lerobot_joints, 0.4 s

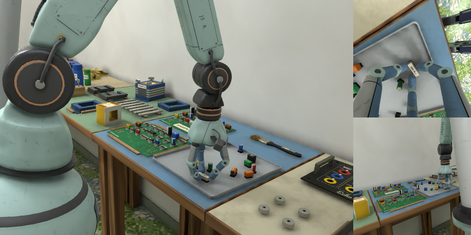R joints 8 20 132 5 19 -144, 324 -50 24, 0 0 -100, -67 75 0, 25, tips 0 -20 146, 18 10 147, -18 11 147. Torso joints 222. Base. Camera -108 -641 411, 48 82 -31, 87 -49 3
{"j1.pos": 8.1, "j2.pos": 19.9, "j3.pos": 131.9, "j4.pos": 4.5, "j5.pos": 18.6, "j6.pos": -144.1, "grip.pos": 18, "thumb_x.pos": 0.0, "thumb_y.pos": -20.4, "thumb_z.pos": 146.5, "index_x.pos": 17.9, "index_y.pos": 10.0, "index_z.pos": 146.8, "middle_x.pos": -18.1, "middle_y.pos": 10.5, "middle_z.pos": 146.8, "t1.pos": 222.0, "forward.pos": 0.0, "left.pos": 0.0, "turn_left.pos": 0.0}

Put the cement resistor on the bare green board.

{"j1.pos": 8.1, "j2.pos": 19.9, "j3.pos": 131.9, "j4.pos": 4.5, "j5.pos": 18.4, "j6.pos": -144.1, "grip.pos": 10, "thumb_x.pos": 0.0, "thumb_y.pos": -15.4, "thumb_z.pos": 146.5, "index_x.pos": 12.9, "index_y.pos": 8.0, "index_z.pos": 146.8, "middle_x.pos": -13.1, "middle_y.pos": 7.5, "middle_z.pos": 146.8, "t1.pos": 222.0, "forward.pos": 0.0, "left.pos": 0.0, "turn_left.pos": 0.0}
